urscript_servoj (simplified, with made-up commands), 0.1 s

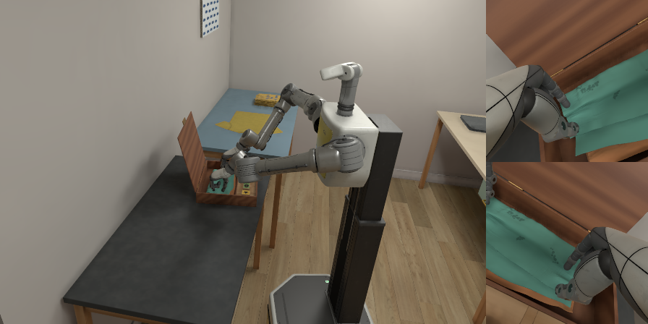R joints 28 87 -78 110 2 -24 103, 510 -457 51, 1 12 -99, 100 -8 0, 16, tips 15 28 134, 16 74 136, 7 47 80, -11 43 71. L joints 76 -2 -102 78 34 -66 116, 563 -257 57, -1 -12 -99, -100 9 0, 17, tips 15 -27 135, 16 -74 136, 7 -47 80, -11 -44 71. Torso joints 786. Base. Camera 537 1458 1118, -5 -88 -46, -100 3 4
right: servoj([0.4820, 1.5134, -1.3586, 1.9242, 0.0275, -0.4232, 1.8027])
right: rq_move(215)
right: set_thumb([0.015, 0.028, 0.134])
right: set_index([0.016, 0.074, 0.136])
right: set_middle([0.007, 0.047, 0.080])
right: set_ring([-0.011, 0.043, 0.071])
left: servoj([1.3307, -0.0278, -1.7850, 1.3612, 0.5902, -1.1598, 2.0260])
left: rq_move(213)
left: set_thumb([0.015, -0.027, 0.135])
left: set_index([0.016, -0.074, 0.136])
left: set_middle([0.007, -0.047, 0.080])
left: set_ring([-0.011, -0.044, 0.071])
set_torso([0.786])
set_base([0.000, 0.000, 0.0000])

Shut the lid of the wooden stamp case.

right: servoj([0.5135, 1.5856, -1.3556, 1.9829, 0.0864, -0.3860, 1.7949])
right: set_thumb([0.014, 0.027, 0.134])
right: set_index([0.016, 0.074, 0.135])
right: set_middle([0.006, 0.047, 0.079])
left: servoj([1.3772, 0.0145, -1.7383, 1.4497, 0.6224, -1.2102, 2.0129])
left: rq_move(212)
left: set_index([0.016, -0.074, 0.135])
left: set_middle([0.007, -0.048, 0.080])
left: set_ring([-0.011, -0.043, 0.070])
